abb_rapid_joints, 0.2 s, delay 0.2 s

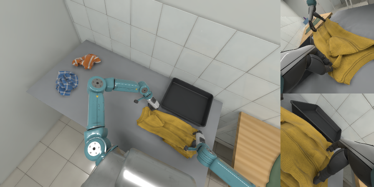R joints 122 44 -116 128 51 -65 88, 510 -138 841, 1 0 -100, 99 17 1, 96, tips 15 -13 123, 21 95 127, 4 106 125. L joints 117 54 -118 100 -56 43 128, 527 202 808, 0 0 -100, -20 98 0, 0, tips 15 -38 125, 22 -49 125, 4 -48 124. Torso joints 169. Base. Camera 158 97 1692, 41 25 -88, 63 -77 7
T_ROB_R: MoveAbsJ [121.9,43.5,-115.5,128.3,51.5,-64.8,87.6], vmax, fine, tool0;
T_ROB_R: g_MoveTo 96.0;
T_ROB_R: Set_thumb [15.2,-12.8,122.8];
T_ROB_R: Set_index [20.9,95.4,126.5];
T_ROB_R: Set_middle [3.9,106.3,124.9];
T_ROB_L: MoveAbsJ [116.8,53.6,-117.8,99.7,-55.6,43.4,127.9], vmax, fine, tool0;
T_ROB_L: g_MoveTo 0.0;
T_ROB_L: Set_thumb [14.9,-37.6,124.8];
T_ROB_L: Set_index [21.6,-49.1,125.3];
T_ROB_L: Set_middle [3.7,-48.3,124.1];
Set_torso [169.0];
Set_base [0.0,0.0,0.0];

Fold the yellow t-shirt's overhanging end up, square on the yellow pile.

T_ROB_R: MoveAbsJ [121.7,43.2,-115.6,127.6,52.0,-64.4,87.0], vmax, fine, tool0;
T_ROB_R: g_MoveTo 80.7;
T_ROB_R: Set_thumb [15.3,-0.9,124.1];
T_ROB_R: Set_index [20.9,94.4,125.5];
T_ROB_R: Set_middle [3.9,94.2,124.9];
T_ROB_L: MoveAbsJ [116.8,54.1,-117.8,99.7,-55.6,43.7,127.5], vmax, fine, tool0;
T_ROB_L: Set_thumb [20.5,-77.4,103.3];
T_ROB_L: Set_index [17.6,-22.8,110.4];
T_ROB_L: Set_middle [5.2,-37.9,117.7];
Set_base [0.0,0.1,0.0];
